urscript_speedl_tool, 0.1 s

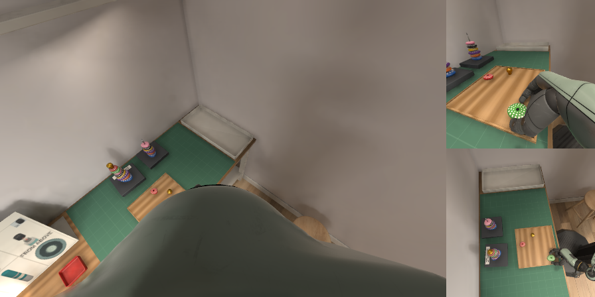R -342 950 87, -50 78 38, 61 0 79, 27, tips 20 24 149, 20 88 150, 8 52 89, -13 48 79. Base. Camera 980, 0 84 54, 100 0 0

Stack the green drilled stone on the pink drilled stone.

speedl(in_tool([0.000, 0.000, 0.000, 0.00, 0.00, 0.00]), a=5)
rq_move(207)
set_thumb([0.001, 0.013, 0.000])
set_index([-0.002, -0.014, 0.000])
set_middle([0.000, 0.000, 0.000])
set_ring([0.000, 0.000, 0.000])
set_base([0.000, 0.000, 0.00])
